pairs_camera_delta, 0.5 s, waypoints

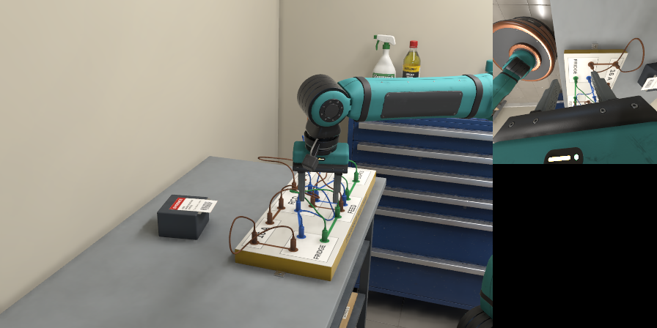R 155 67 1167, 3 85 53, -99 -4 13, 60. Base. Camera 703, -1 -93 -35

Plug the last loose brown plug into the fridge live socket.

position x=+2 y=-1 z=-3 rotation rx=-1.7 ry=+0.0 rz=+0.0 | base forward=+0 left=+0 turn_left=+0.0
